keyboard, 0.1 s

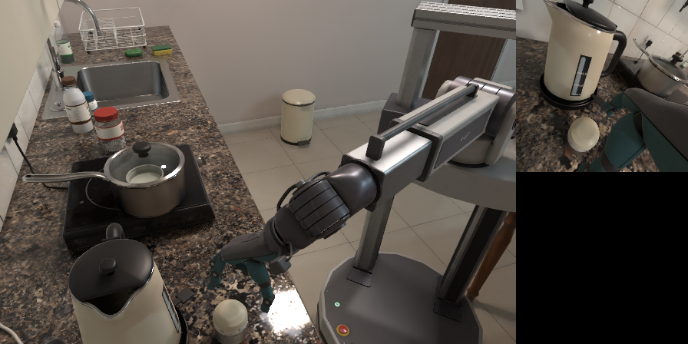R -31 557 405, -8 97 -21, -87 3 48, 89, tips 15 -4 122, 24 100 120, 7 100 123, -9 31 77, -17 31 68. Camera 654, 0 59 81, 100 0 0

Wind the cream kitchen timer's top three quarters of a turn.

> d6 r14 w5 k4 q2 j2 little 0 0 2
